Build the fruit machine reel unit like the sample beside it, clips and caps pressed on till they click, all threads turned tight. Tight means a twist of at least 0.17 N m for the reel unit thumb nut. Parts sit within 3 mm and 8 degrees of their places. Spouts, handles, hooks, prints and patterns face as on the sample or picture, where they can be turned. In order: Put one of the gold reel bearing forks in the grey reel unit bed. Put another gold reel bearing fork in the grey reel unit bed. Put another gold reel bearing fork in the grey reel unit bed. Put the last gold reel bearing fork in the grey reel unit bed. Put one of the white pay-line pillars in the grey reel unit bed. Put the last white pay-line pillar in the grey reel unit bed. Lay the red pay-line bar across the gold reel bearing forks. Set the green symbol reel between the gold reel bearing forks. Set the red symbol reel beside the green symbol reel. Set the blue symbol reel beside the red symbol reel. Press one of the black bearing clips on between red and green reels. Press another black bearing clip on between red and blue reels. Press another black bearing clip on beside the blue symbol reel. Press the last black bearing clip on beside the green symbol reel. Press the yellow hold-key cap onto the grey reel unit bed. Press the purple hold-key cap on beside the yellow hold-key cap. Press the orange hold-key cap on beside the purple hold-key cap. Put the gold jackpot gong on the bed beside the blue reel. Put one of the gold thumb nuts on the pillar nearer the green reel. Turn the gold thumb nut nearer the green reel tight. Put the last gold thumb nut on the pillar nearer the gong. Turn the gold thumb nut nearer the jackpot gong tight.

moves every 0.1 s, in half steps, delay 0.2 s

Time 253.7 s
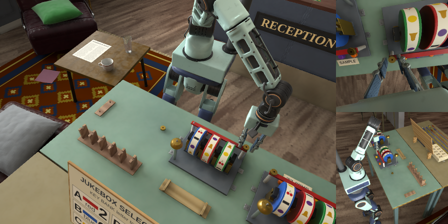C550 R588685366500600499403500523034e534566415

R502500499500392500500
R501500502500390500500e466530486
R500500500500390500500
R500500500500390500500
R502500499500392500500e471532488
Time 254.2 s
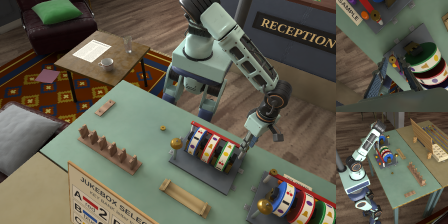C550 R588685366500600500429499429034e526573412

R500500500500392500500
R500500500499392498500
R500500500500392500500e476532488
R500500500500390500500
R500500500500392500500
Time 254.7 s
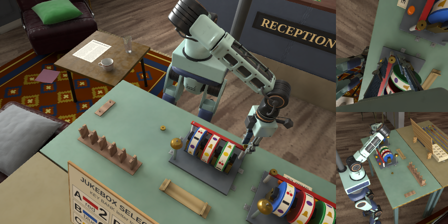C550 R588685366500600499524499403034e519582408

R501500502500392500500e483534490
R500500500500390500500
R499502498500392500500
R500500500500392500500e486528493
R502500499499394498500
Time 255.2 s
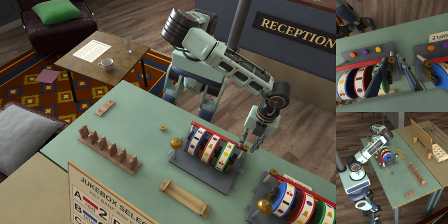C550 R588685366500600500595500470034e514590406

R500500500499398498500
R500500500498434501500e492516497
hold
hold
R500500500500500500466
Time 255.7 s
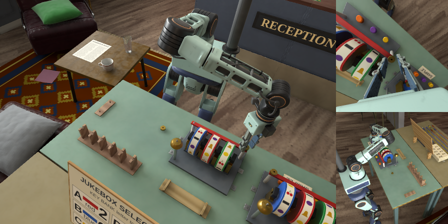C550 R588685366500600499593500537034e512595405

hold
hold
R503500501
hold
hold
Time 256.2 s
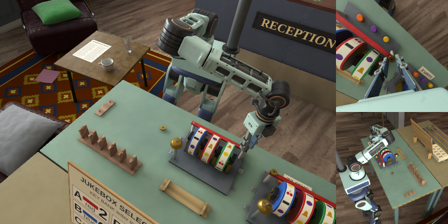C550 R587685366500600499593501537024e512595405

R503500501502508499500
R503500501502546499500
R503500501500588500500
R503500501500606500500e509476507
R503500501500610500500
